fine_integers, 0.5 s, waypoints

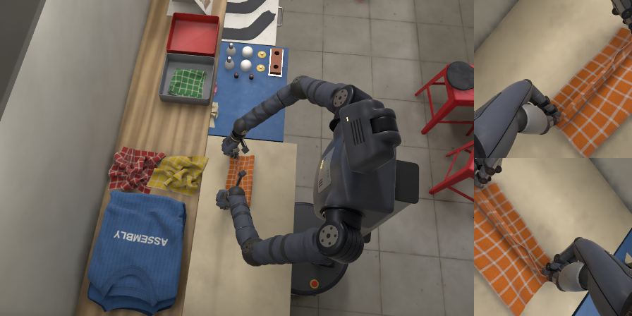R 451 -248 44, -35 -6 -94, 84 42 -34, 0, tips 13 46 123, 25 48 125, 3 52 127, -13 47 122, -28 49 109. L 428 -23 43, -35 -3 -94, -92 18 34, 0, tips 11 -44 124, 19 -51 126, 4 -53 127, -13 -47 122, -28 -49 109. Base. Camera 325 503 1784, 6 -39 -92, -98 -19 1
45080,-24752,4361,-15294,-24134,3529,0,1324,4574,12347,2543,4795,12500,265,5183,12730,-1281,4665,12202,-2795,4949,10917,42756,-2257,4263,18219,-21676,-2974,0,1134,-4354,12384,1913,-5086,12569,430,-5257,12715,-1281,-4709,12188,-2753,-4930,10945,0,0,0

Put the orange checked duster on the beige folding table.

45317,-24860,3675,-15157,-24120,3751,0,1778,6534,11478,1972,3571,12020,452,4119,12160,-1278,4710,12197,-2782,5025,10915,43190,-2115,3602,18196,-21604,-3221,0,1764,-6488,11481,1936,-3586,12009,462,-4319,12163,-1281,-4775,12189,-2773,-4965,10944,2,0,1
